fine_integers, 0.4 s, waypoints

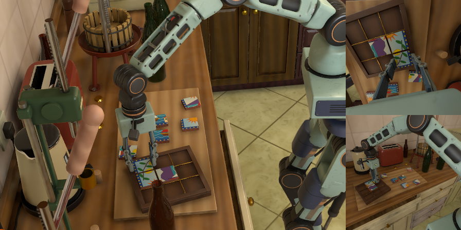R 581 308 57, 0 0 -100, 93 36 0, 51. Base. Camera 324 1401 1100, 11 -78 -62, -99 -8 -7
58124,30778,5683,-17799,-25884,-44,5141,0,0,0

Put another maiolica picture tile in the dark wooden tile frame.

58117,30779,5589,-17796,-25884,-46,6670,4,4,1
